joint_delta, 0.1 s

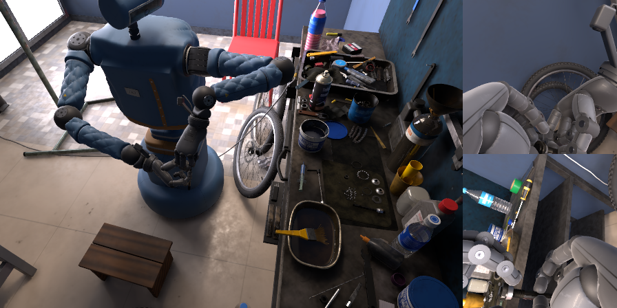R joints 83 -5 -91 71 -84 9 -93, 504 311 85, -42 90 4, 81 40 -44, 0, tips 18 36 108, 24 52 109, 6 45 63, -14 43 56. L joints 144 75 -120 127 81 -63 40, 504 305 138, -1 0 -100, -97 26 1, 24, tips 17 -27 123, 25 -67 124, 6 -67 124, -13 -40 66. Torso joints 214. Camera 1057 563 876, -63 -13 -76, -20 98 0

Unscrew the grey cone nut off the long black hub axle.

R504500497502497498507500t505514495i499481481m500500500r500500500 L491515501444641556211501t500500500i500500500m500500500r500500500 T499
